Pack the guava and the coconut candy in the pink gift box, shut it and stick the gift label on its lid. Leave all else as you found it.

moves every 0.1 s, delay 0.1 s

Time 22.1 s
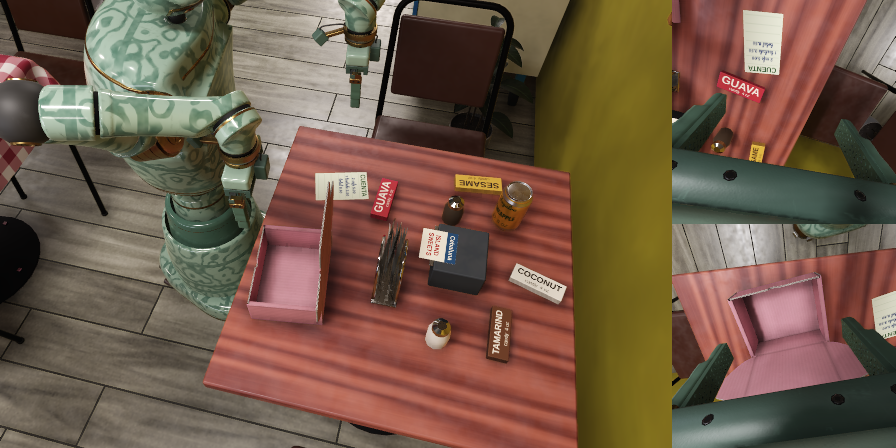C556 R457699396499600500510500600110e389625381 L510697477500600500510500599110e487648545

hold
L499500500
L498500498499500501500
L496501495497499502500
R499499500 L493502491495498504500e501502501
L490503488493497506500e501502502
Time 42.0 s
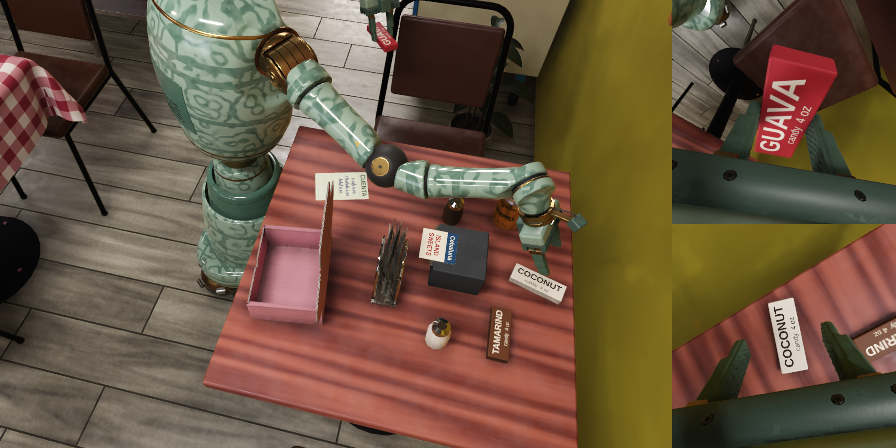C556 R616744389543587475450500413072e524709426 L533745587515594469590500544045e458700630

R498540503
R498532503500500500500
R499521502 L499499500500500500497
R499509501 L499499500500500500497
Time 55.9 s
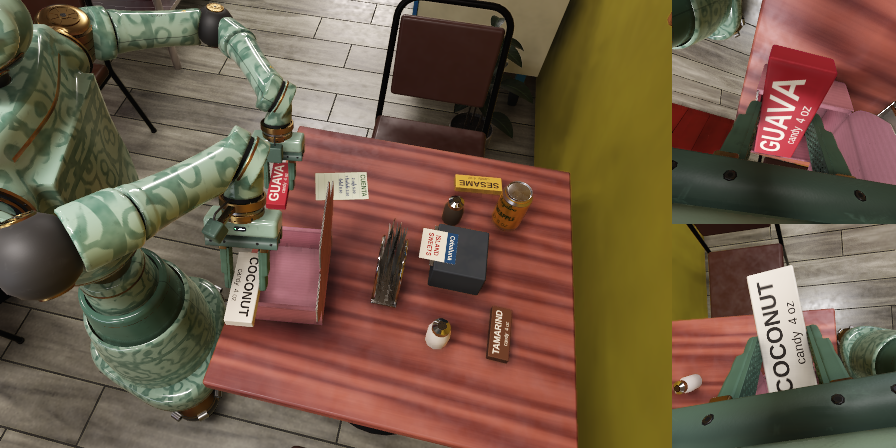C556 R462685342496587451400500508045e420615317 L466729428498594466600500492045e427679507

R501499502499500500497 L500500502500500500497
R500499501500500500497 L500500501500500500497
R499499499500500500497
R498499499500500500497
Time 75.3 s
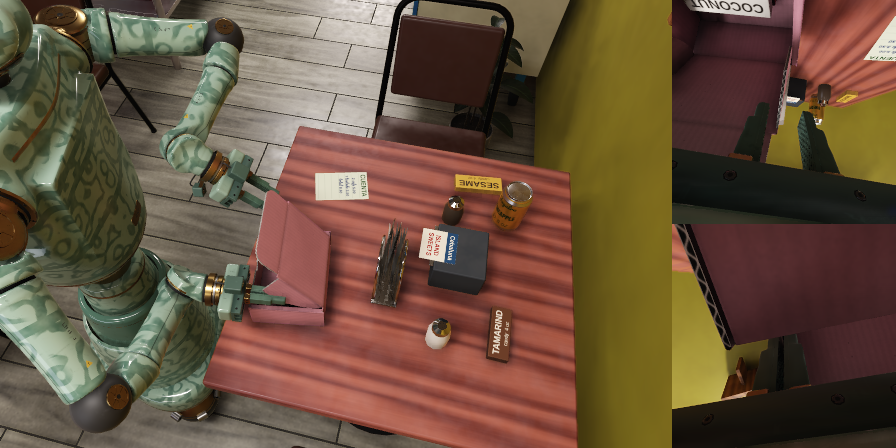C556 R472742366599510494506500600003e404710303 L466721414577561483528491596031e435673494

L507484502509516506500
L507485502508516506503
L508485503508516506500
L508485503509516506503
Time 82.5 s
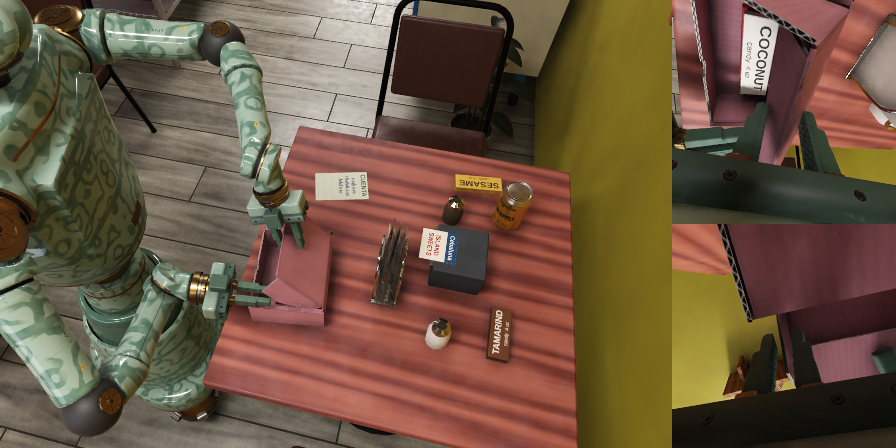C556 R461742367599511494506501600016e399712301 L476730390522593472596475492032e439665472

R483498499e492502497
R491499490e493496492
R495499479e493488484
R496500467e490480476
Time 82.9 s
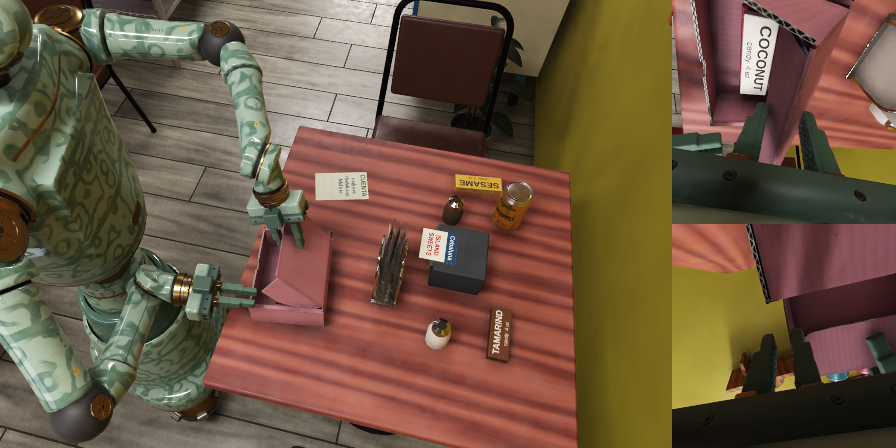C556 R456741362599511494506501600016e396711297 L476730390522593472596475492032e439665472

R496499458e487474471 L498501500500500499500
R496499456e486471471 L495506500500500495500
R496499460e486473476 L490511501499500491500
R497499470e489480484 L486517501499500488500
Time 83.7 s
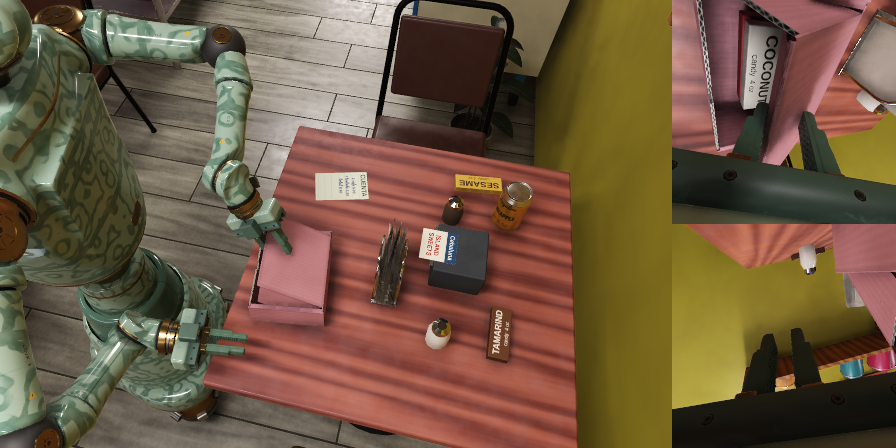C556 R454741339599511494506501600016e388696283 L468741390550581470584446493032e438672475

L492519501499500489504
L492511500500500500500
L492505501501501510504
L492501501501501516500
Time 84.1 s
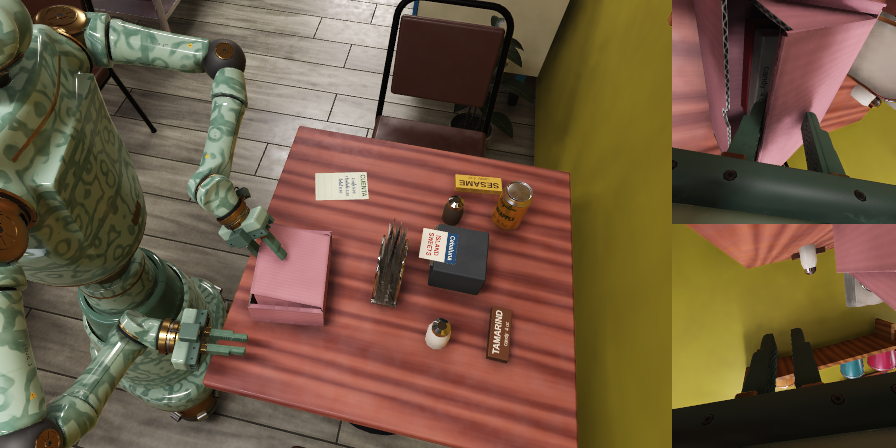C556 R454741339599511494506501600016e388696283 L465746390553579470582443493042e437677475

L492499501502500518508
L491499501502500519500
L490500501502500519510
L489501501502499519500
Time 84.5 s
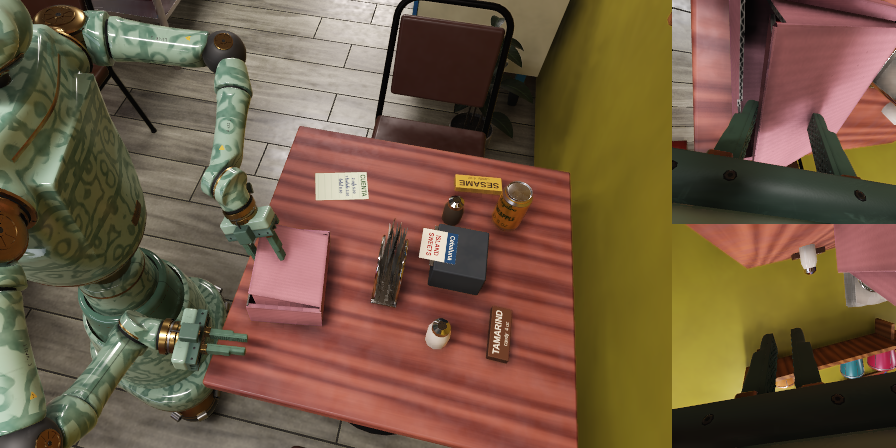C556 R454741339599511494506501600016e388696283 L462746391530591472594467492062e438672475

L490502501502499518504
L491505501501500518500
L492507501501500517500
L494506501501500513500
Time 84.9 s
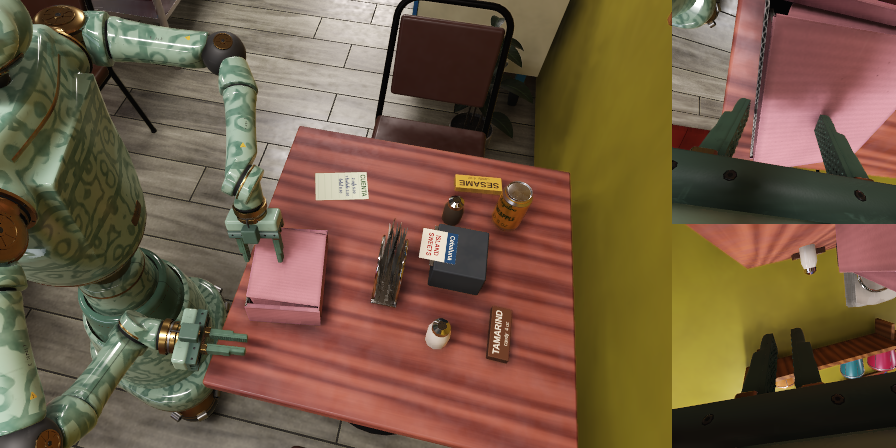C556 R454741339599511494506501600016e388696283 L458747391505596473599492492066e438673473

L496504500501500509500
L497502500
hold
hold
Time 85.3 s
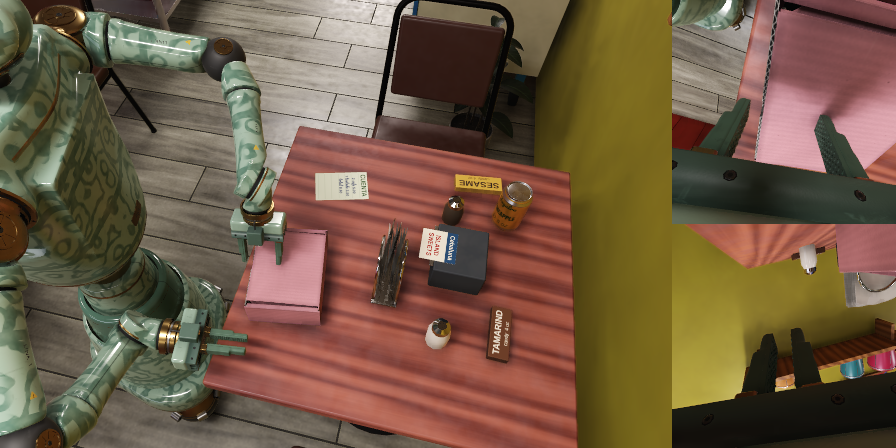C556 R454741339599511494506501600016e388696283 L457748391498597474600500492066e438674472

hold
L499502500
L499504500
L499506500
L499507500
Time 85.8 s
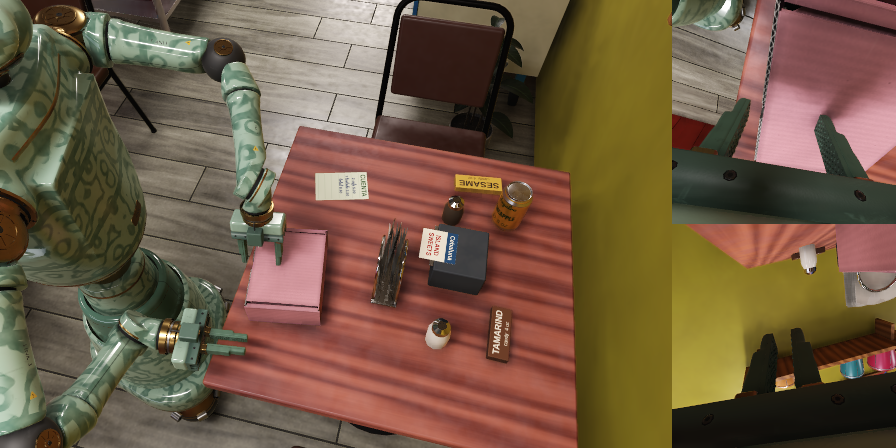C556 R454741339599511494506501600016e388696283 L457750391498597474600500492066e438675472

L499507500
L499507500
L499507501500500501503
L500500500500500500500
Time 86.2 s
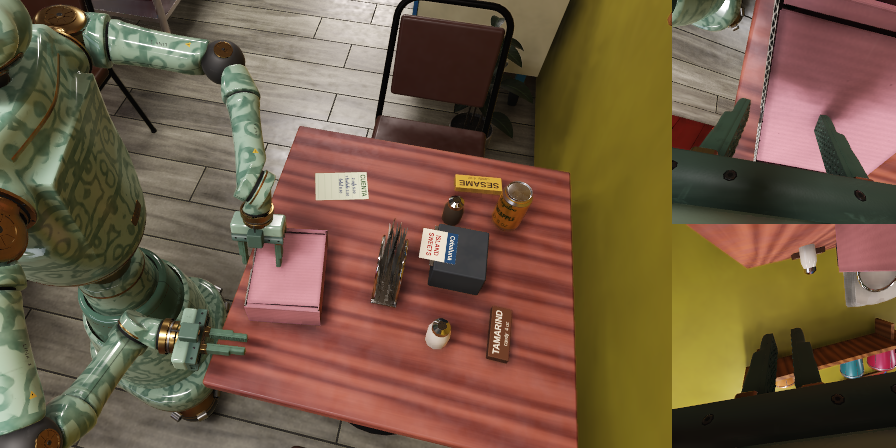C556 R454741340599511494506501600016e388696283 L457751391499596474600499492068e438676471

hold
L500500500500500501500
hold
L499500500
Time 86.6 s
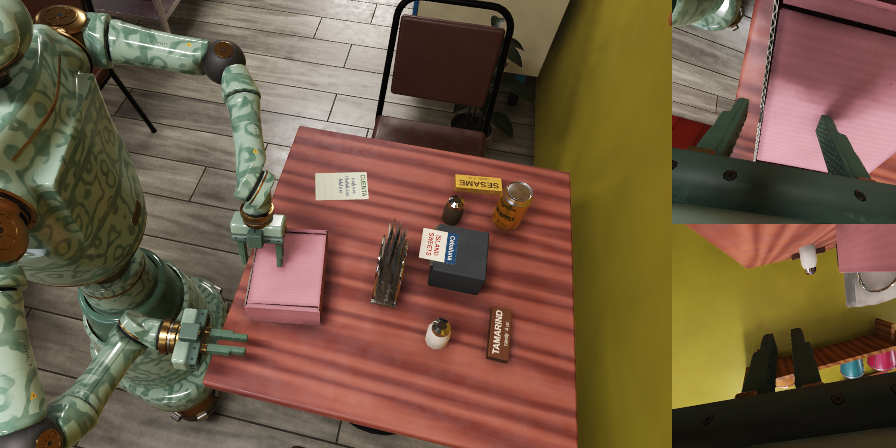C556 R454741339599511494506501600016e388696283 L457751391498597474600499492069e438676472

hold
L499499501
L499492502500500501500
L501482504500500501497
L506471510500500498497
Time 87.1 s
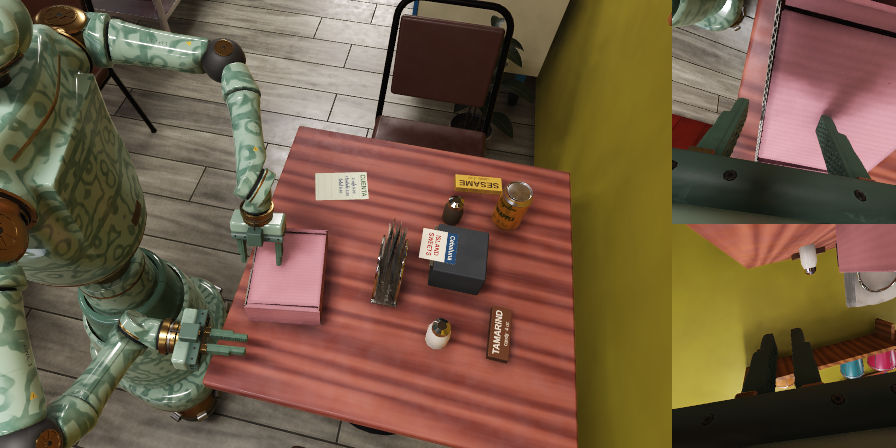C556 R454741339599511494506501600016e388696283 L457747392497597474600500492066e438674473

L511465517499499496497
L521473526498498492500
L531487534497497489496
L536497538497496487500
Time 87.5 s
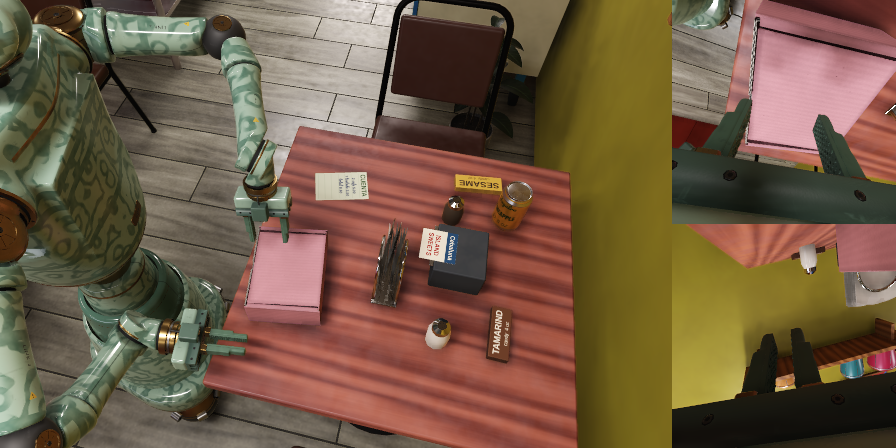C556 R454741339599511494506501600016e388696283 L466737402509595471599489495059e438667485

L537500539497496486497
L536501538497496486500
L536501538497496486496
L537500539496496486500
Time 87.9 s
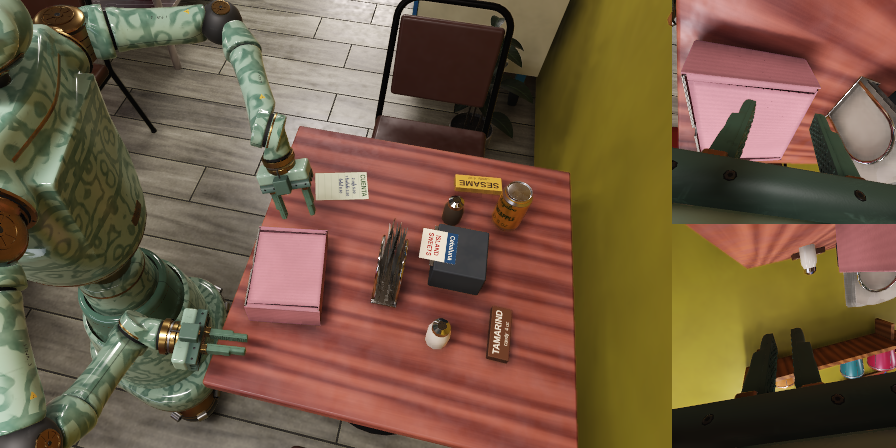C556 R454741339599511494506501600016e388696283 L482737419530590468595469501052e433670499

L537500539496496486496e487506527
L536501539497496486500
L536500538497497486497
L536500539497496486500
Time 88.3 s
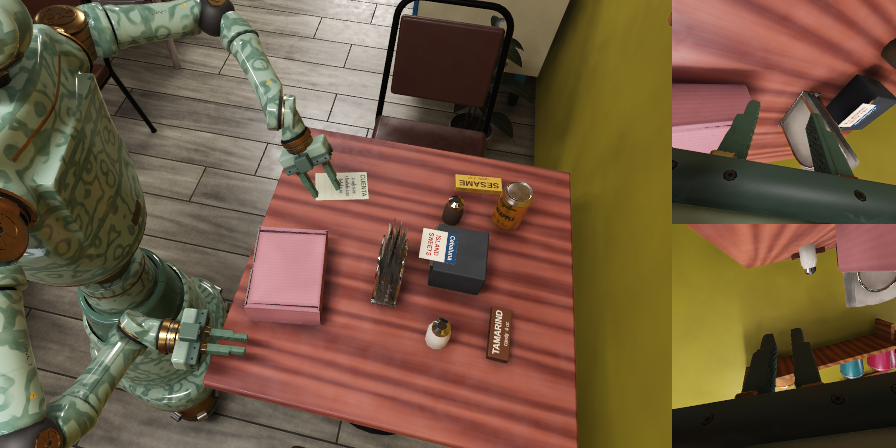C556 R454741339599511494506501600016e388696283 L498737436549580466586450508045e427673509

L536500539497496485496
L536499539496496485500
L536499539496496486497
L535499537497496487500
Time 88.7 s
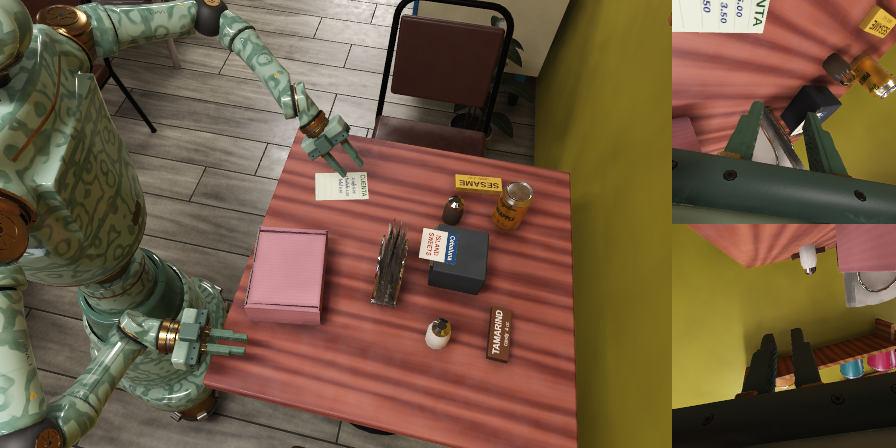C556 R454741340599511494506501600016e388696283 L513737453567566466573434516038e423678515

L532499534497497487500
L525499527497497490500
L516499519498498493500
L508499509499499496500
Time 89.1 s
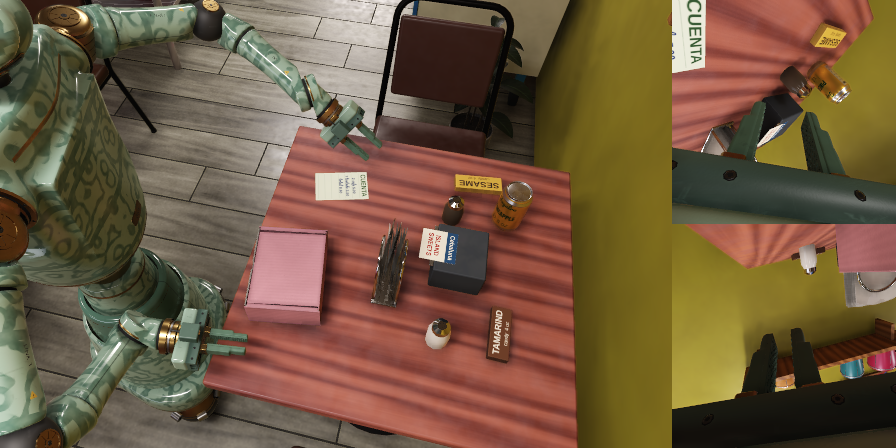C556 R454741340599511494506501600016e388696283 L524737465577554466562425521038e421682515

hold
hold
hold
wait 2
B500504494
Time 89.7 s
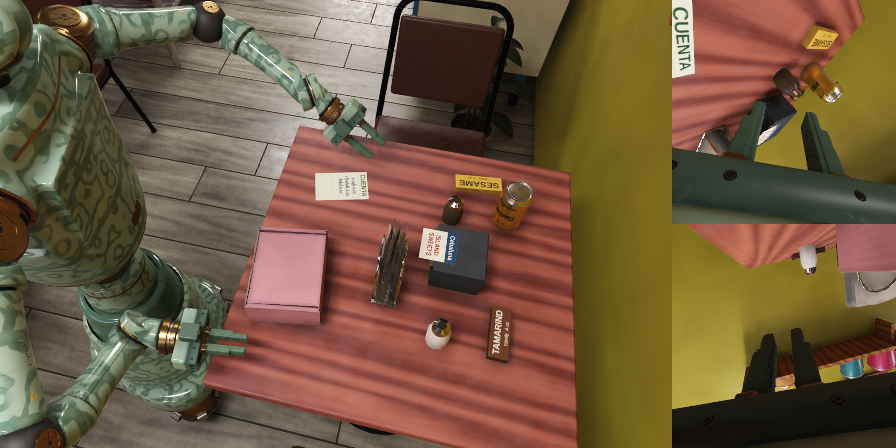C556 R454741340599511494506501600016e388696283 L525737466578553467561424521038e421682515

B501513481
B503523467
B505532454
B506539444
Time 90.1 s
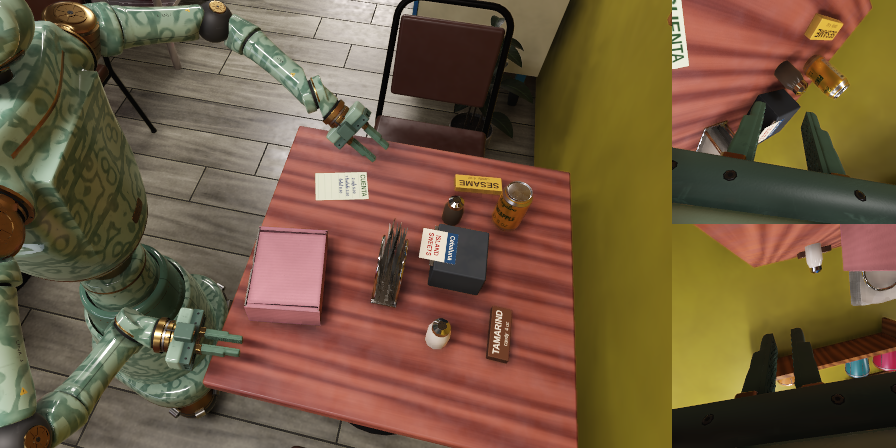C556 R450741339599511487513501599016e378696289 L529736460575553461563424517038e431682517

B506544434
B507548429
B508550426
B508550427
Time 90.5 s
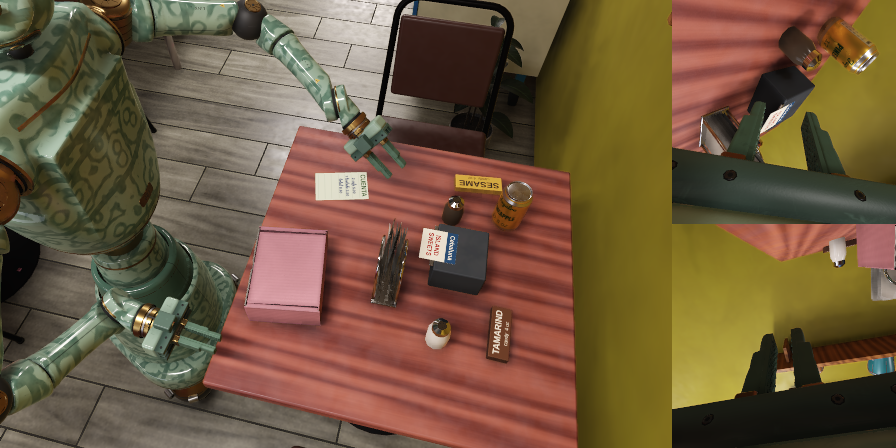C556 R437741340594511468532501595016e355696306 L538736443566553447565424504038e455682518

B508548430
B507544436
B505538444
B504529456
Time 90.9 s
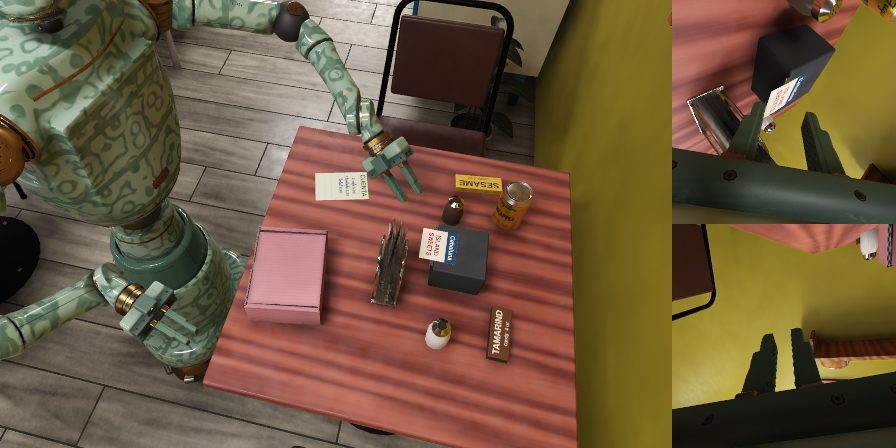C556 R425741344586511450551501586016e338696326 L545737424554553435564424491038e477682515

B503521469
B501512483
hold
hold
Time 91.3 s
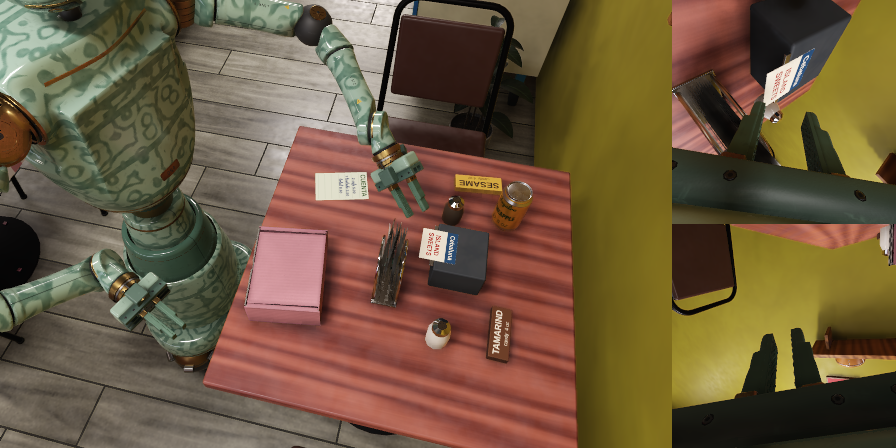C556 R420741346581511443558501582016e334696333 L546737417548553431563424486038e484682513

hold
hold
hold
hold
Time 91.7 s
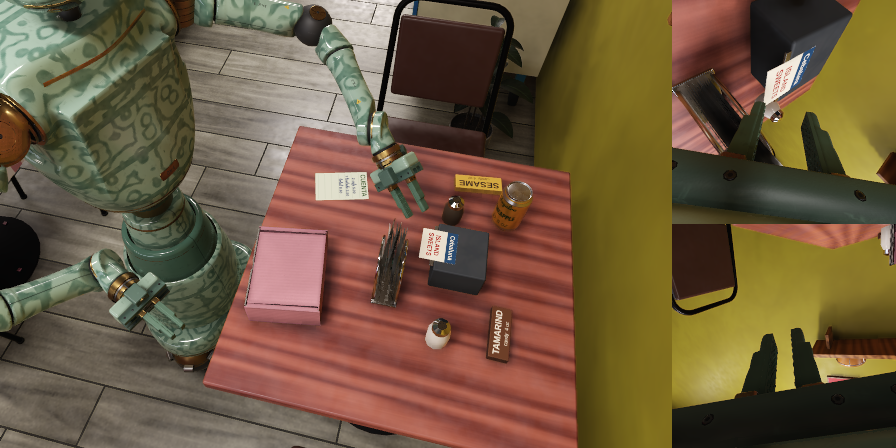C556 R420741346581511443557501582016e334696333 L546737417549553431563424486038e484682513

hold
L501505497
L504512494
L505518491
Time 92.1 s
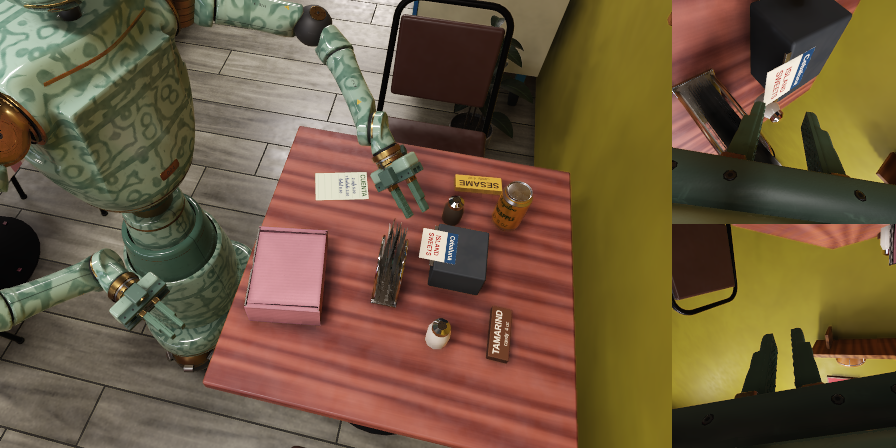C556 R420741346581511443557501582016e334696333 L547738416549553431563424486038e484683510

L506520490
L508518490
L511512492
L511507495
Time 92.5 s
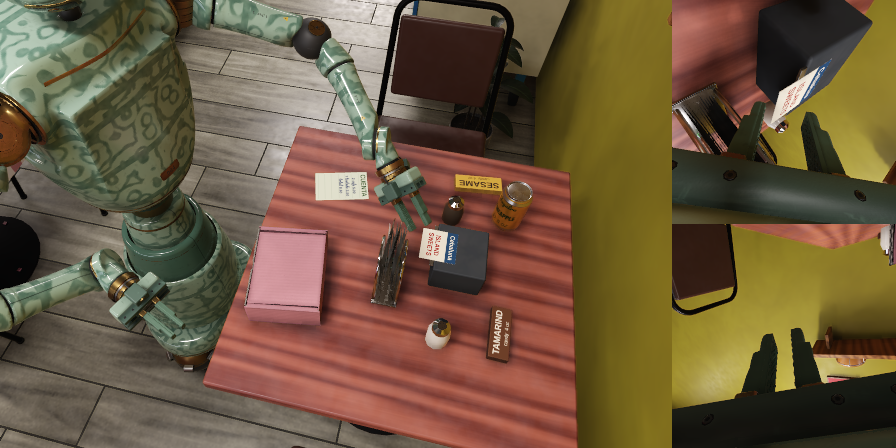C556 R420741346581511443557501582016e334696333 L550746412548553431563424486038e484683499

L512500498500500499500
L509497500
hold
hold
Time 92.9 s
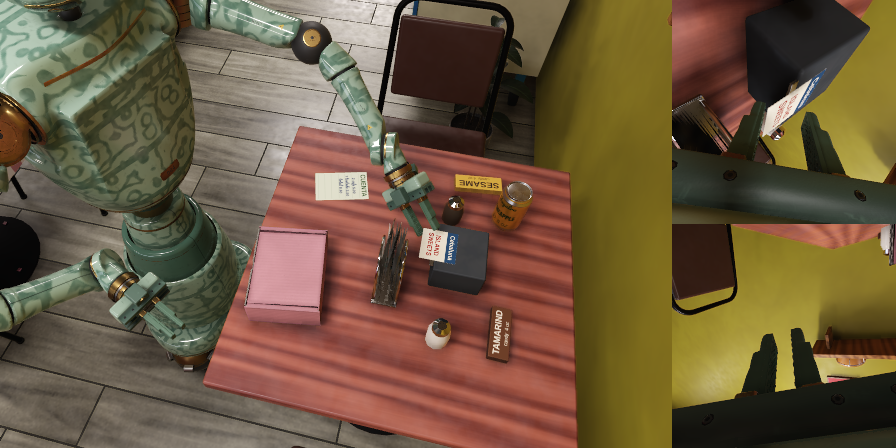C556 R420741346581511443557501582016e334696333 L554747410549552430563423486038e484678492

L500500501500500500462
hold
hold
hold
